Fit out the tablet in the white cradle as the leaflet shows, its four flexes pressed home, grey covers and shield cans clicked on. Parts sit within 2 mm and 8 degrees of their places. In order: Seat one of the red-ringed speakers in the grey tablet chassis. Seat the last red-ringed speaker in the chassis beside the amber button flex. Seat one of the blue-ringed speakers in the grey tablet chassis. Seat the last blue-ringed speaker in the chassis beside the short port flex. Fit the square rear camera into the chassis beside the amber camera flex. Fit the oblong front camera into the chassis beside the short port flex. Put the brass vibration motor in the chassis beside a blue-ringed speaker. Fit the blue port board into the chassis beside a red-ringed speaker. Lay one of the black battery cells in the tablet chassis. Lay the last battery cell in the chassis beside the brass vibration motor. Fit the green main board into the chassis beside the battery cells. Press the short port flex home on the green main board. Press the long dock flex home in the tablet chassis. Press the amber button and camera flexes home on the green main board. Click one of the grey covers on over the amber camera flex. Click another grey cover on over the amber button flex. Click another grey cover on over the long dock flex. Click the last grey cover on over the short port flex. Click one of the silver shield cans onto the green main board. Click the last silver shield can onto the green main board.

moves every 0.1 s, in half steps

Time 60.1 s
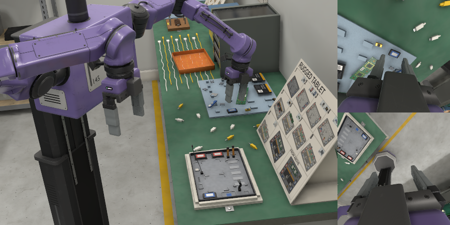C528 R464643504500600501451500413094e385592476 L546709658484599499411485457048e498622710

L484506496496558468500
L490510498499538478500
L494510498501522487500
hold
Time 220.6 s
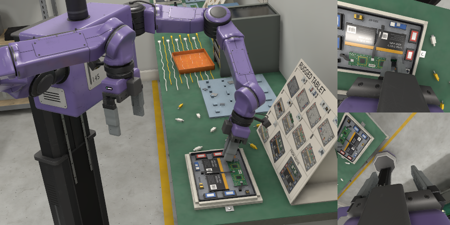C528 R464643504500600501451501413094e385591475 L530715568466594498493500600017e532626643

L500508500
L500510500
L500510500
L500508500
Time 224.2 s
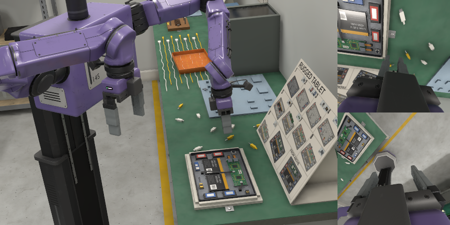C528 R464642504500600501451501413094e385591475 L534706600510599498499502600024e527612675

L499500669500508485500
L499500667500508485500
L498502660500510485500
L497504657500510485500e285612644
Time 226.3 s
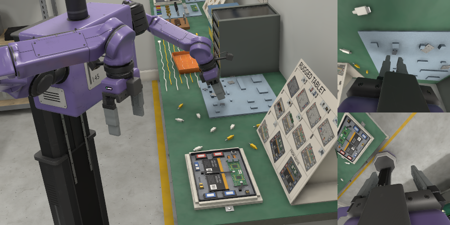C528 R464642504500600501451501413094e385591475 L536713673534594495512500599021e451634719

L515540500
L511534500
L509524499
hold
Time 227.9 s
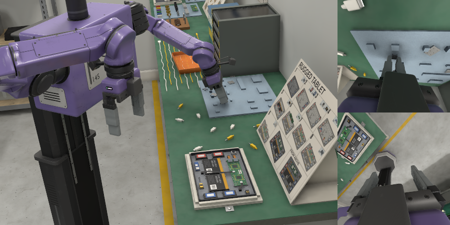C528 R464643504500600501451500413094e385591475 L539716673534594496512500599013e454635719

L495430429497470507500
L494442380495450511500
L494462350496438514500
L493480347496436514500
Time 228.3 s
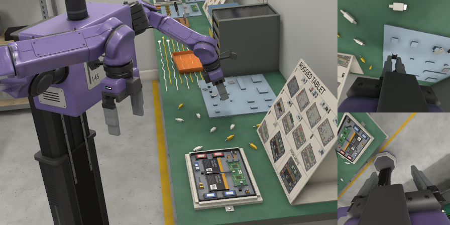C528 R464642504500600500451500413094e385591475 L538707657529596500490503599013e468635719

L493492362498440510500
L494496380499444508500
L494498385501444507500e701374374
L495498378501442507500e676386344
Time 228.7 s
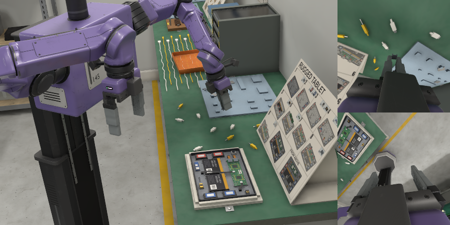C528 R464642504500600500451500413094e385591475 L537705636523597509458502591013e503621706

L490502359501438507500e651424316
L488502339500432506500
L486502327500428504500
L485502320503426503500
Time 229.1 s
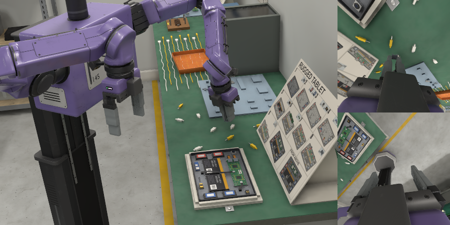C528 R464643504500600500451500413094e385591475 L537706613516597518427499569013e526610676

L483500319504426502500
L483500319504426500500
L485502320507426499500
L485506318508424497500
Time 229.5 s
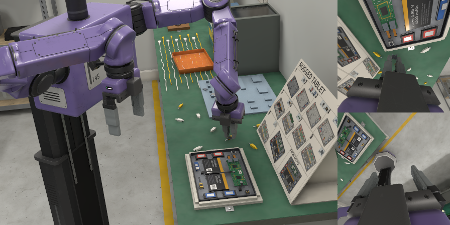C528 R464643504500600500451500413094e385591475 L535706584507596527406498533013e532615644

L486518331508430497500
L486532357509440495500
L489542398506458496500
L493544439502476496500
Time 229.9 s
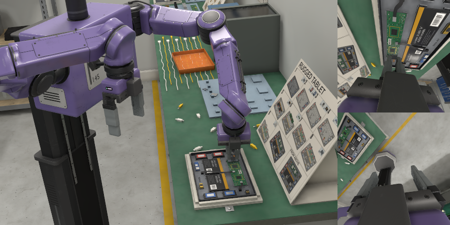C528 R464643504500600500451500413094e385591475 L533710560499594535400499498013e525624617

L497536471498488499500
L500524489
L502514496
hold
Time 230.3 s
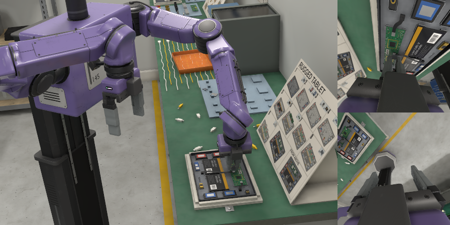C528 R464642504500600500451500413094e385591475 L533714556497594534400500493013e522628613

hold
hold
hold
hold
L500502500
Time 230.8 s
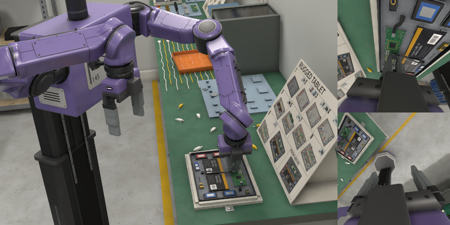C528 R464643504500600501451501413094e385591475 L533715556497594534400500493013e522628613

L501504498
L501508498
L500510500
L502510501
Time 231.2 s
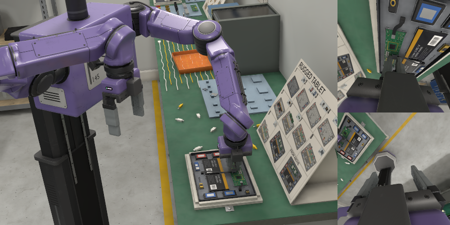C528 R464643504500600501451501413094e385591475 L533716556497594534400500493013e522629612

L502508501
hold
L500504500
hold
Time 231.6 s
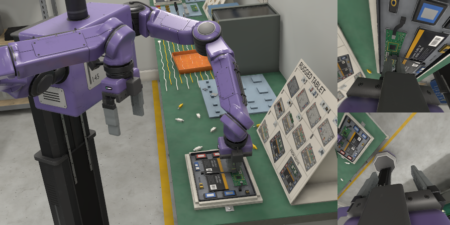C528 R464642504500600500451501413094e385591475 L533716556497594534400500493013e522629612

hold
L500502500500500500503
L500498500
L501492498
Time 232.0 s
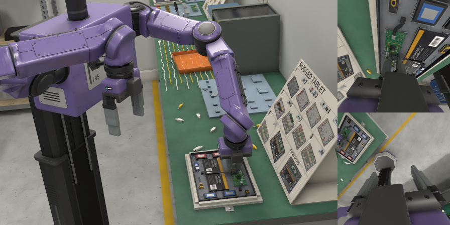C528 R464643504500600501451501413094e385591475 L533716556497594534400500493016e522629612

L500486496498500499500
L500488494481500499500
L499494491462500497500
L502500490447500497500
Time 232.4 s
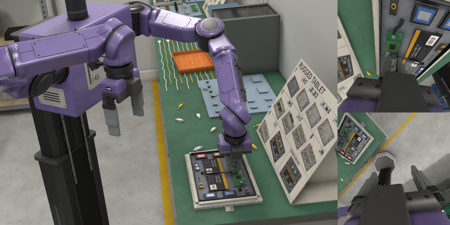C528 R464643504500600501451501413094e385591475 L533715554499597523400500493016e524628617

L500504489445500496484
L499504493458500497500
L498504495
L500508496
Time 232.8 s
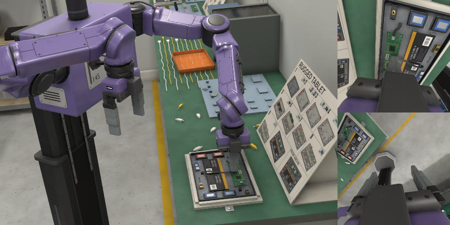C528 R464642504500600501451500413094e385591475 L533715554500600501400500493000e529630631

L499514497
L500518500
L499520502
L501518503
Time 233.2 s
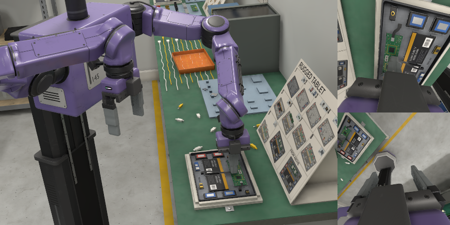C528 R464642504500600500451501413094e385591475 L533717553501600500400501493000e529631631

hold
hold
L501516503
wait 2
L501506503
L501494503
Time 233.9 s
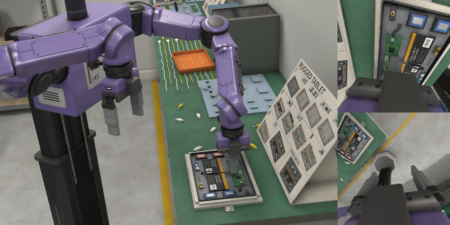C528 R464642504500600500451501413094e385591475 L533717553501600500400501493000e529631631

L501476498
L501454503
L498440536499506502500
L494440582498516506528
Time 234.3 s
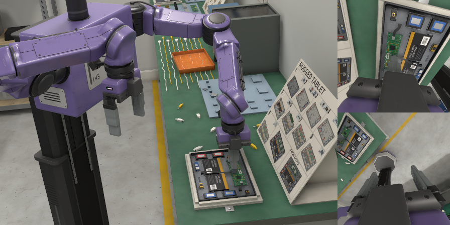C528 R464643504500600501451501413094e385591475 L533712554500600500400500494000e530628633

L492456627495524507500
L491472655494530508500
L490488669494534510500
L488496673494534510500
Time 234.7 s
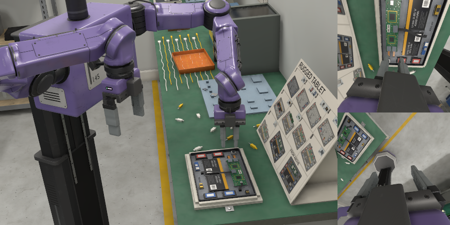C528 R464642504500600501451501413094e385591475 L532706576496600497400497509028e532623657

L487500670494534510500
L487502670494534508500
L488502668494534508500
L488500668492534508500
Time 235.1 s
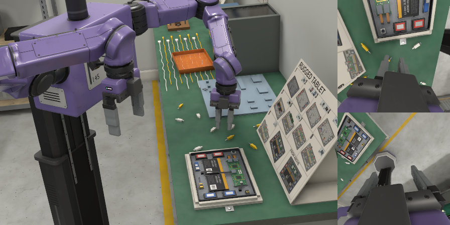C528 R464643504500600501451501413094e385591475 L531706604491599494404493528028e522621685

L488500668492534508500
L488500668492534508500
L486502668492534508500
L486502668491534507500
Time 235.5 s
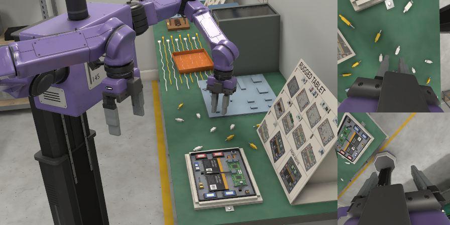C528 R464642504500600501451501413094e385591475 L529705631486599491411492546028e502622707

L488502668491534507500
L487502670491532507500e362504559
L487502670491532507500
L488502673489532506500
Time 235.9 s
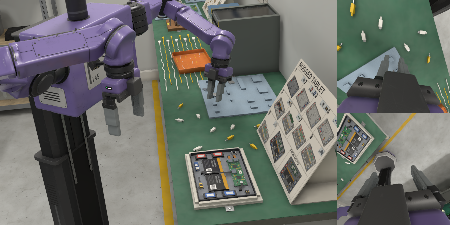C528 R464643504500600501451501413094e385591475 L527706655481597488420492560028e479624718

L488500673489534506500
L490500674489534506500
L490500674488534504500
L489504671488532504500
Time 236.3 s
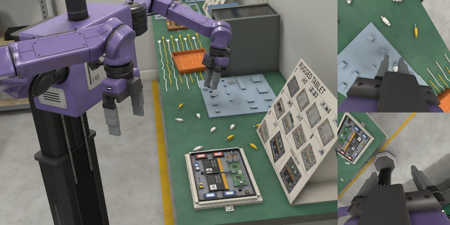C528 R464642504500600501451501413094e385591475 L525706686475596485435495576028e465621721

L487510655488530504500
L487514629490524502500
L486520590495518502500
L489524552497510501500
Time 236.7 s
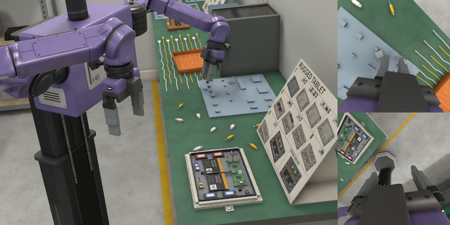C528 R464642504500600501451501413094e385591475 L523707707472594482445500584028e462620721

L492520525499506502500
L495514511
hold
hold
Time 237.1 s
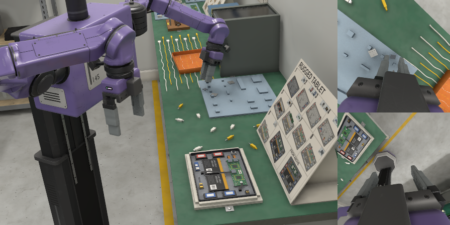C528 R464642504500600501451501413094e385591475 L522710711470594482448500586028e463620721

hold
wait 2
L495514496500502500497
L490528494500502500497
L489538491e509504499
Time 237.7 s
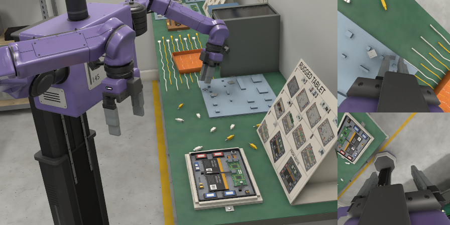C528 R464642504500600501451501413094e385591475 L521712711470594482449500586025e464621721

L488540493
L490532494
L493524497
L494514498
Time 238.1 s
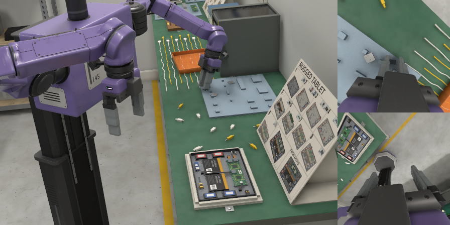C528 R464642504500600501451500413094e385591475 L519718710470594483449500586025e465621721

hold
hold
hold
L500500500500500500490
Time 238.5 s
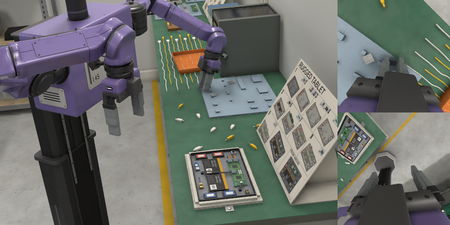C528 R464642504500600501451501413094e385591475 L519719710470594483449500586025e465622721

hold
hold
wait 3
L499478502
L500458500
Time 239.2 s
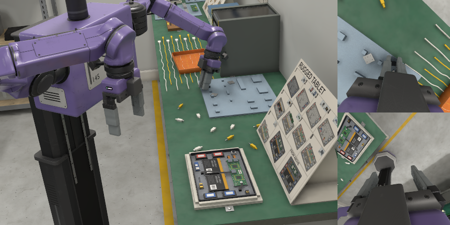C528 R464643504500600501451500413094e385591475 L519718710470594483449500586017e465621721

L503436473500502500500
L506430433501506498500
L509442385500510500500
L513460351500512500500
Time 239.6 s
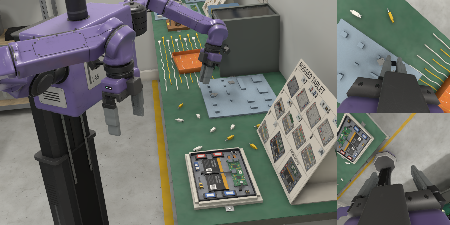C528 R464642504500600500451500413094e385591475 L520707698470594484452500588017e462619721

L513480334500514500500
L515492331500514500500
L513498330500514500500
L513500330498512499500
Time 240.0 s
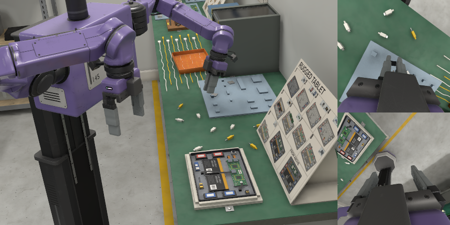C528 R464642504500600500451500413094e385591475 L523706674469594487458499591017e472621720

L513500330498512499500
L513500330498512499500
L514498328498512499500
L514498328498512499500
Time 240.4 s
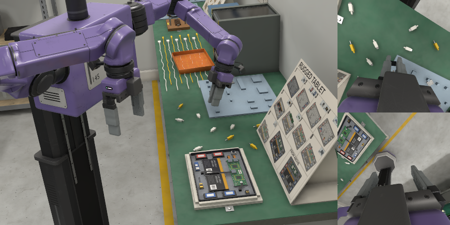C528 R464642504500600500451500413094e385591475 L525706647469594489465500594017e493623713

L514500328498512499500
L513500330500514500500e629496383
L513500330500514500500e616504373
L512500327498512499500e603506363
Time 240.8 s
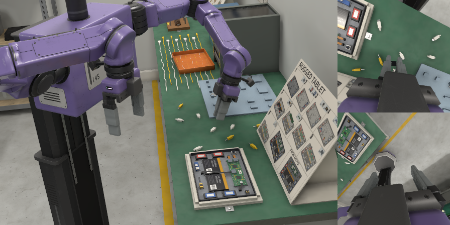C528 R464643504500600500451500413094e385591475 L528706619468594492472499596017e515622695

L513500325498512499500e589512351
L515500326498512499500e573510346
L515500326497512501500
L515500326497512501500
